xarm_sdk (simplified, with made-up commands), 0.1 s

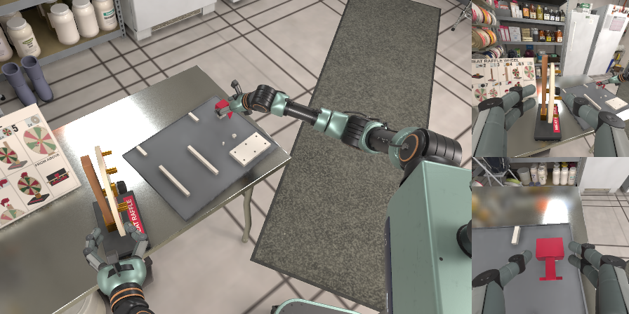R 594 -630 76, 58 -39 -72, -55 -83 0, 56, tips 0 -37 145, 12 36 147, -12 36 147. L 704 41 351, 53 -81 -25, -83 -55 0, 45, tips 0 32 145, 12 -31 146, -12 -30 146. Base. Camera 438 333 1127, 6 -58 -81, -98 -20 8
right.set_servo_cartesian([594.0, -630.4, 76.1, -179.8, -44.3, -33.8])
right.set_gripper_position(376)
right.move_thumb(0.0, -37.2, 145.2)
right.move_index(11.5, 35.8, 146.6)
right.move_middle(-11.5, 35.7, 146.5)
left.set_servo_cartesian([703.6, 40.6, 351.0, 179.9, -75.7, -56.5])
left.set_gripper_position(303)
left.move_thumb(0.0, 31.6, 145.0)
left.move_index(11.5, -30.5, 146.3)
left.move_middle(-11.5, -30.5, 146.2)
base.move(0.0, 0.0, 0.0)

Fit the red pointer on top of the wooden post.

right.set_servo_cartesian([601.7, -634.5, 67.6, -180.0, -44.5, -33.6])
right.set_gripper_position(377)
right.move_thumb(0.0, -37.3, 145.2)
right.move_index(11.5, 36.1, 146.6)
right.move_middle(-11.5, 36.0, 146.6)
left.set_servo_cartesian([703.4, 40.8, 351.1, 179.5, -75.7, -56.2])
left.set_gripper_position(305)
left.move_thumb(0.0, 31.8, 145.0)
left.move_index(11.5, -31.0, 146.2)
left.move_middle(-11.5, -29.8, 146.1)
